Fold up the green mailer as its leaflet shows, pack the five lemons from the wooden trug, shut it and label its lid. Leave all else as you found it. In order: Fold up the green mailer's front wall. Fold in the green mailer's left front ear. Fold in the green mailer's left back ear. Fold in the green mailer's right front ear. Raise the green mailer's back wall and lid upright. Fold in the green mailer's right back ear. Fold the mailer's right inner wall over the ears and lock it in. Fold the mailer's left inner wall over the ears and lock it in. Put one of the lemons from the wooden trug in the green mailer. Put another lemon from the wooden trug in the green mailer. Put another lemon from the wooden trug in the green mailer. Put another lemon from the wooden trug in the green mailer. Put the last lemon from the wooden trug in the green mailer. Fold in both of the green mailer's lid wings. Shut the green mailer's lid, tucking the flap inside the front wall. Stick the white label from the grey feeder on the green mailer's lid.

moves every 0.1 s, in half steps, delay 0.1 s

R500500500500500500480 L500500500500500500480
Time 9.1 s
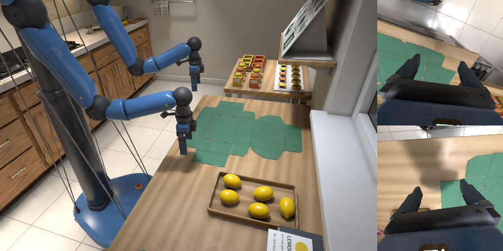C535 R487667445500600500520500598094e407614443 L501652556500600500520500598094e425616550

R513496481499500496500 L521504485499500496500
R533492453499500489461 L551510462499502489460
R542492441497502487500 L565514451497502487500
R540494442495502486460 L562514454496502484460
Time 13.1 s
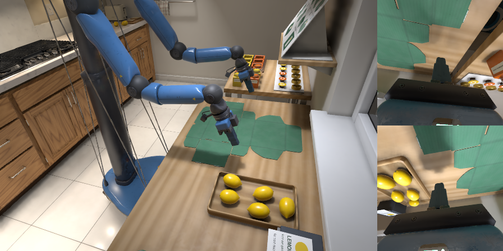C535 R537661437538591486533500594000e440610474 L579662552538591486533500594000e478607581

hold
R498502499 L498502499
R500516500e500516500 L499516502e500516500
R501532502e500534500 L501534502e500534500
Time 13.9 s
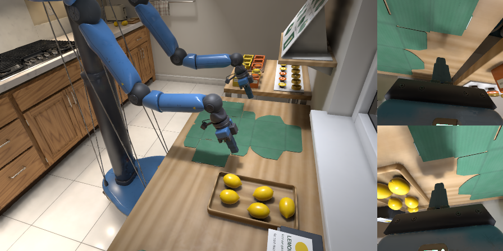C535 R537672436538591486533500594000e440618474 L578672552538591486533500594000e478615580

R500528500e500540500 L499528502e500540500
R500512500e500526500 L499514502e500528500
hold
L500498500
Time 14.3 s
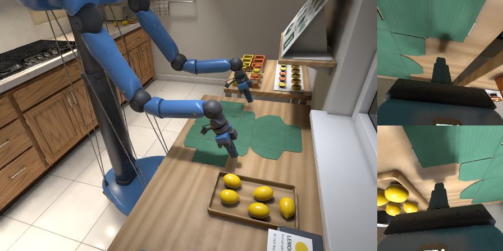C535 R537677436538591486533500594000e440626474 L578677552538591486533500594000e478623580

hold
hold
R492522508 L487520509
R483544516 L477540517500498500500
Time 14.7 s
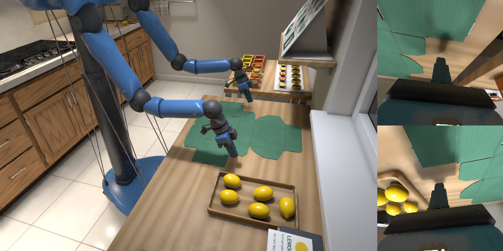C535 R537677436539591486534500594000e440626474 L578678552539591486534500594000e478623580

R486544515500498500500 L479542515
R490532508 L487532509
R474518512500502500500 L483518508500502500500
R456506517500504500500 L473506509500504500500
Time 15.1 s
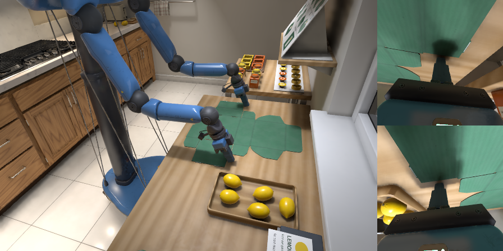C535 R532686440538591486534500594000e435628476 L573686555538591486533500594000e473626582

R447500519500506500500 L468500512500506500500
R445500521502506501500 L470498513500506500500
R445502521502506501500 L475498510500506500500
R447502521500508500500 L475500508500508500500
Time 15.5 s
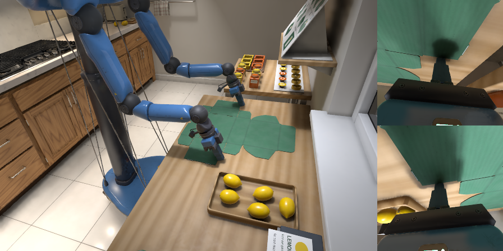C535 R521686444538591485538499593000e424633481 L567686558538591485538500593000e467629585

R449502522499508502500 L475502508500508500500
R452500518499506502500 L477502508500506500500
R470500511 L486500507
R491500504
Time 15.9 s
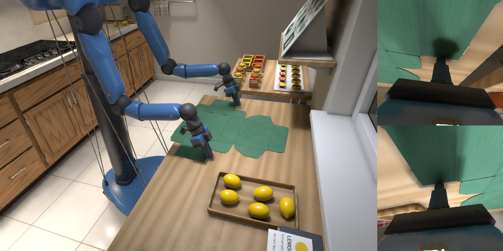C535 R511686448537591483542500591000e414635485 L562686559537591483542500591000e462631586

hold
hold
R500500500
hold
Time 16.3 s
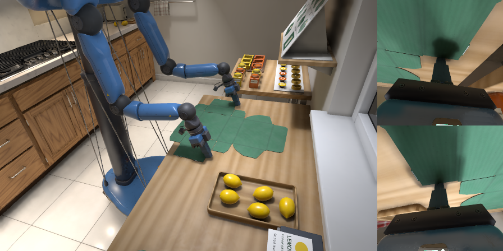C535 R511686448537591483542500591000e414635485 L562686559537591483542500591000e462631586

R501478502498496499510 L499482496500500500510
R505436503494490498506 L499452489501500502507
R497418520488480497510 L485442479501500502522
R475434547483468495500 L458454464503500505500
